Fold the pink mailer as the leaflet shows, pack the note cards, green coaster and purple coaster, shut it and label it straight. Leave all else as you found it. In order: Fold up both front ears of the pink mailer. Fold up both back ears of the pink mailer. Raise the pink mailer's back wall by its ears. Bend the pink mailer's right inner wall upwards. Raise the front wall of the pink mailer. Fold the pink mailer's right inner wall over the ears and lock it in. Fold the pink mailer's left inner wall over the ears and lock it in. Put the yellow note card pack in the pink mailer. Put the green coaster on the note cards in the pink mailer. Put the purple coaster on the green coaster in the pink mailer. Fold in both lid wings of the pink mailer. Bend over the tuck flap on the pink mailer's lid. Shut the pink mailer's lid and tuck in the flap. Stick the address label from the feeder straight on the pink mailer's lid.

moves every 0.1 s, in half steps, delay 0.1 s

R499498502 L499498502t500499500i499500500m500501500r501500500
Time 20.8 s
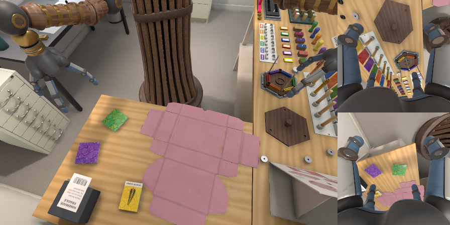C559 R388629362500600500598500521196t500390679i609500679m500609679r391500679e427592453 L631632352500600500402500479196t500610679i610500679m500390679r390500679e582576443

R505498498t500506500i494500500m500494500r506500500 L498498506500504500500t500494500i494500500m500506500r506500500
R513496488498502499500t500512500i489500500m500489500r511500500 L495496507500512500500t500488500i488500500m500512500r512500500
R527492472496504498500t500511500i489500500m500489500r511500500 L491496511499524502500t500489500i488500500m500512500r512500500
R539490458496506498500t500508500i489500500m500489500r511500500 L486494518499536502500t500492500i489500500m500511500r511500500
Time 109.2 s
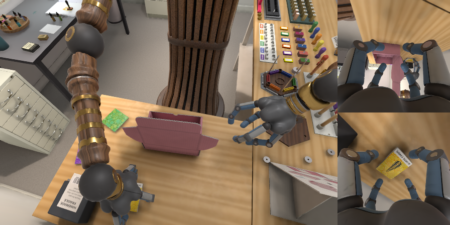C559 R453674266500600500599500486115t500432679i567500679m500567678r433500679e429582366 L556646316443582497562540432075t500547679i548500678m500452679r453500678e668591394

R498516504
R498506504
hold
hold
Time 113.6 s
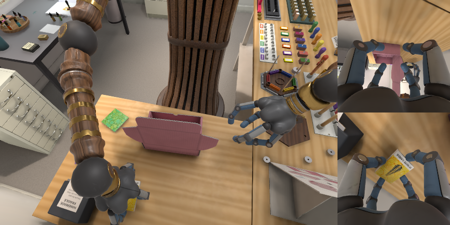C559 R452660267500600499599500486065t500458679i556500679m500542679r444500679e422578367 L556646316443582497562540432075t500547679i548500678m500452679r453500678e668591394

R468448530500492500500
R446468547501488498500
R434486562503482499500
R424496570503480499500
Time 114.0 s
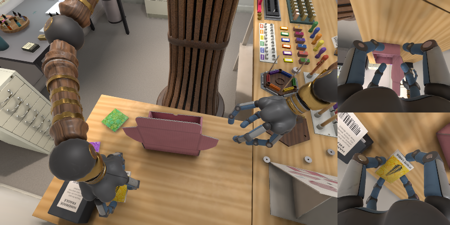C559 R444652274500600499600500493065t500458679i556500679m500542679r444500679e412578373 L556646316443582497562540432075t500547679i548500678m500452679r453500678e668591394

R420500575502480501500e429516564
R418502579500478500500e427512568
R424502581503476499500
R433500585503476499500
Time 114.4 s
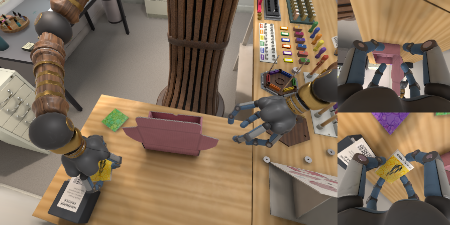C559 R426652292500600499599500511065t500458679i556500679m500542679r444500679e391583392 L556646316443582497562540432075t500547679i548500678m500452679r453500678e668591394

R447502588503476499500
R469500593503478499500
R490500598502480501500e464516574
R510502603502482501500e471518572
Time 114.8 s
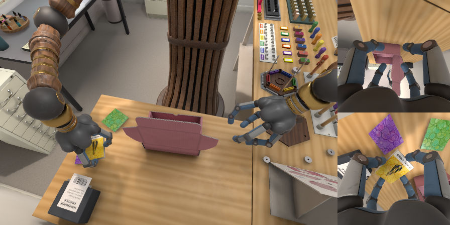C559 R419652312500600499596500528065t500458679i556500679m500542679r444500679e381587410 L556645316443582497562540432075t500547679i548500678m500452679r453500678e668591394

R525500603503482499500e478522569
R540500598503482499500e487522559
R551502588503482499500e493518545
R565502568503484499500
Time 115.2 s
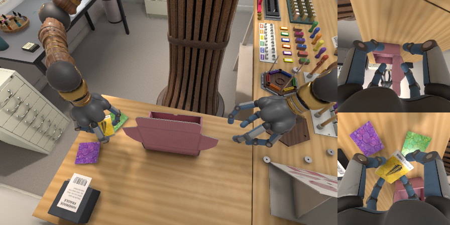C559 R426652332500600498592501540065t500458679i556500679m500542679r444500679e377592425 L556645316443582497562540432075t500547679i548500678m500452679r453500678e668591394

R580502548503484499500
R596500530503484499500
R606500521503484499500e520494446
R611500515502486501500e515478431
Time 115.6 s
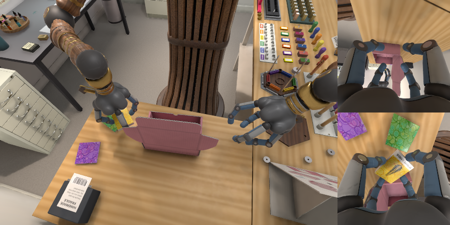C559 R446652340500600499586500551065t500458679i556500679m500542679r444500679e380594421 L556646316443582497562540432075t500547679i548500678m500452679r453500678e668591394

R608500511500486500500e529488430
R606500504498488499500
R606500495498492499500
R606500485498496499500
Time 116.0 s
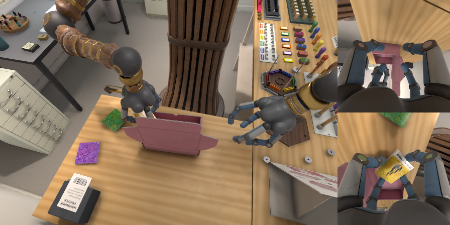C559 R470653340499600499582501558065t500458679i556500679m500542679r444500679e389594406 L556646316443582497562540432075t500547679i548500678m500452679r453500678e668591394

R602500479496498498500
R592500477
R577502480496500498500
R555500488496500498500
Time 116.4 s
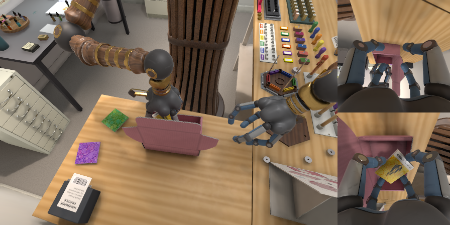C559 R490653335499600497581502558065t500458679i556500679m500542679r444500679e403596392 L556646316443582497562540432075t500547679i548500678m500452679r453500678e668591394

R533498494496500498500
R513498499
hold
hold
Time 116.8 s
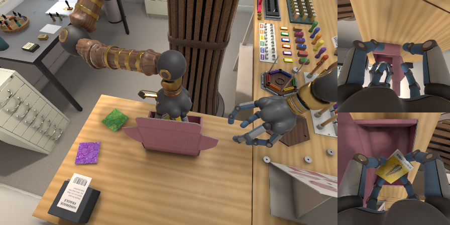C559 R495653334500600496581503558065t500458679i556500679m500542679r444500679e406596390 L556646316443582497562540432075t500547679i548500678m500452679r453500678e668591394

R497498501
hold
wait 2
R497500501
hold
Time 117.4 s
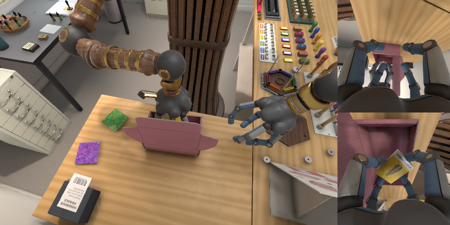C559 R495653334500600496581502558065t500458679i556500679m500542679r444500679e406596390 L556646316443582497562540432075t500547679i548500678m500452679r453500678e668591394

hold
R499498502
hold
R497500501
R497506497
R497516492
R495528487
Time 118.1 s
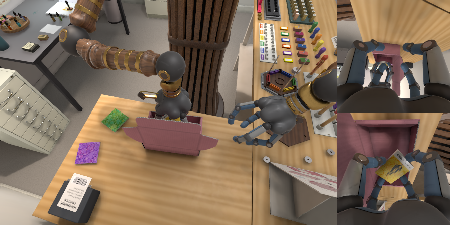C559 R494655333500600496581503558065t500458679i556500679m500542679r444500679e406597390 L556646316443582497562540432075t500547679i548500678m500452679r453500678e668591394

R495538487
R495544491
R498548495
R499550497
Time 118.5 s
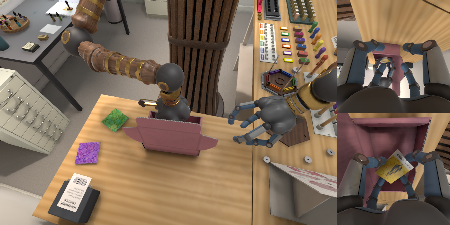C559 R494664330500600496581502559065t500458679i556500679m500542679r444500679e408599391 L556646316443582497562540432075t500547679i548500678m500452679r453500678e668591394

R500546500
R497540501
R497530501
R498520504
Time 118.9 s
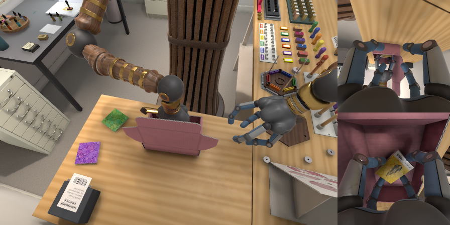C559 R494674329500600496581502559065t500458679i556500679m500542679r444500679e409602393 L556646316443582497562540432075t500547679i548500678m500452679r453500678e668591394

R498512504
R499508502e500496496
hold
hold
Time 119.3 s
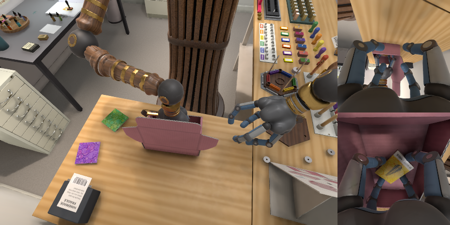C559 R494676329500600496581502558065t500457679i556500679m500541678r444500679e409602393 L556646316443582497562540432075t500547679i548500678m500452679r453500678e668591394

Rt500506498i491500498m500493498r510500498
Rt500502499i497500499m500498499r503500499
Rt500499500i501500500m500501500r499500500
Rt500499500i501500500m500501500r499500500
Rt500498500i502500500m500502500r498500500
Rt500498500i503500500m500502500r498500500
